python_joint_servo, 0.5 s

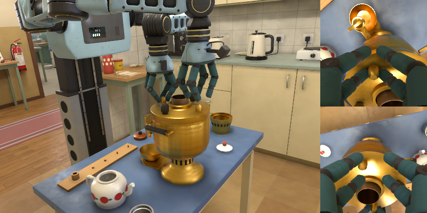R joints 96 13 -102 59 -80 84 -34, 580 -80 292, 0 0 -100, -18 -98 0, 26, tips 19 -21 131, 19 21 131, -19 20 131, -19 -20 131. L joints 80 10 -89 92 -100 90 141, 418 -43 248, 0 -1 -100, 51 86 0, 6, tips 19 11 131, 19 -11 131, -19 -14 130, -19 14 130. Torso joints 731. Base. Camera 910 -620 476, -62 72 -33, 77 64 -6
right.servo_j([1.675, 0.234, -1.781, 1.037, -1.393, 1.466, -0.602])
right.gripper.move(0.026)
right.move_thumb(0.019, -0.021, 0.131)
right.move_index(0.019, 0.021, 0.131)
right.move_middle(-0.019, 0.020, 0.131)
right.move_ring(-0.019, -0.020, 0.131)
left.servo_j([1.405, 0.173, -1.548, 1.598, -1.739, 1.562, 2.460])
left.gripper.move(0.006)
left.move_thumb(0.019, 0.011, 0.131)
left.move_index(0.019, -0.011, 0.131)
left.move_middle(-0.019, -0.014, 0.130)
left.move_ring(-0.019, 0.014, 0.130)
torso.move(0.731)
base.move(0.000, 0.000, 0.000)

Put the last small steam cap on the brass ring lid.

right.gripper.move(0.025)
left.gripper.move(0.026)
left.move_thumb(0.019, 0.021, 0.131)
left.move_index(0.019, -0.021, 0.131)
left.move_middle(-0.019, -0.024, 0.131)
left.move_ring(-0.019, 0.023, 0.131)
